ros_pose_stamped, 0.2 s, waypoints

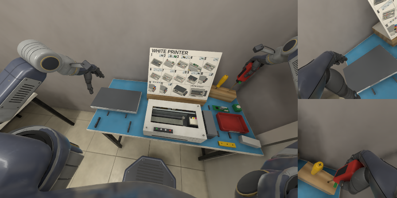R 677 -497 1047, 2 2 -100, 97 -23 1, 36, tips 15 20 124, 21 71 125, 4 72 125, -12 70 122, -28 67 109. L 435 329 1073, 0 0 -100, -100 0 0, 96, tips 15 12 123, 21 -105 125, 4 -106 125, -12 -107 122, -28 -104 102. Base. Camera 107 10 1430, 59 9 -80, 15 -99 0
right_pose: {position: {x: 0.6766, y: -0.4972, z: 1.0470}, orientation: {x: -0.786, y: -0.619, z: -0.013, w: 0.002}}
right_gripper: {position: 0.0363}
right_thumb: {thumb_x: 0.0153, thumb_y: 0.0203, thumb_z: 0.1245}
right_index: {index_x: 0.0206, index_y: 0.0715, index_z: 0.1254}
right_middle: {middle_x: 0.0036, middle_y: 0.0717, middle_z: 0.1255}
right_ring: {ring_x: -0.0120, ring_y: 0.0697, ring_z: 0.1218}
right_little: {little_x: -0.0281, little_y: 0.0675, little_z: 0.1093}
left_pose: {position: {x: 0.4349, y: 0.3287, z: 1.0726}, orientation: {x: 0.707, y: -0.707, z: 0.001, w: 0.002}}
left_gripper: {position: 0.0960}
left_thumb: {thumb_x: 0.0152, thumb_y: 0.0119, thumb_z: 0.1230}
left_index: {index_x: 0.0214, index_y: -0.1046, index_z: 0.1246}
left_middle: {middle_x: 0.0038, middle_y: -0.1062, middle_z: 0.1251}
left_ring: {ring_x: -0.0125, ring_y: -0.1069, ring_z: 0.1216}
left_little: {little_x: -0.0283, little_y: -0.1044, little_z: 0.1022}
base: {forward: 0.0000, left: 0.0000, turn_left: 0.000}

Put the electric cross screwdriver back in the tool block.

right_pose: {position: {x: 0.6770, y: -0.4973, z: 1.0407}, orientation: {x: -0.786, y: -0.619, z: -0.013, w: 0.002}}
right_gripper: {position: 0.0211}
right_thumb: {thumb_x: 0.0159, thumb_y: 0.0483, thumb_z: 0.1165}
right_index: {index_x: 0.0201, index_y: 0.0551, index_z: 0.1213}
right_middle: {middle_x: 0.0032, middle_y: 0.0635, middle_z: 0.1233}
right_ring: {ring_x: -0.0113, ring_y: 0.0659, ring_z: 0.1208}
right_little: {little_x: -0.0280, little_y: 0.0674, little_z: 0.1092}
left_pose: {position: {x: 0.4349, y: 0.3288, z: 1.0726}, orientation: {x: 0.707, y: -0.707, z: 0.001, w: 0.001}}
left_thumb: {thumb_x: 0.0153, thumb_y: 0.0122, thumb_z: 0.1235}
left_index: {index_x: 0.0219, index_y: -0.1056, index_z: 0.1245}
left_middle: {middle_x: 0.0038, middle_y: -0.1060, middle_z: 0.1251}
left_ring: {ring_x: -0.0128, ring_y: -0.1069, ring_z: 0.1212}
left_little: {little_x: -0.0282, little_y: -0.1045, little_z: 0.1026}
base: {forward: 0.0001, left: -0.0001, turn_left: 0.000}
